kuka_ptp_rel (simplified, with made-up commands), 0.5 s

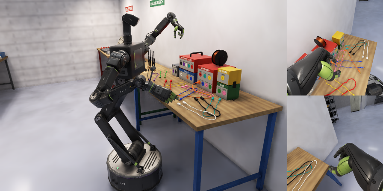R joints -12 50 25 121 62 -56 62, 459 -356 1020, 43 66 -61, 84 -55 -1, 19, tips 15 23 124, 15 71 125, 6 43 74, -10 40 66, -22 39 59. L joints 44 101 0 90 120 -100 21, 305 460 1288, -10 -42 -90, -99 -4 13, 19, tips 15 -23 124, 15 -70 126, 6 -44 74, -10 -40 66, -21 -39 60. Torso joints 449. Base. Camera 722 -1475 1457, -35 87 -34, 93 36 -5

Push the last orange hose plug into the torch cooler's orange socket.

R: PTP_REL {A1 0.07, A2 0.12, A3 0.12, A4 0.09, A5 0.10, A6 -0.16, A7 0.13}
R: GRIP(18.8)
L: PTP_REL {A1 12.38, A2 -22.35, A3 -19.08, A4 0.59, A5 -9.38, A6 -2.85, A7 1.02}
L: GRIP(19.0)
SET_torso({t1 -1.4})
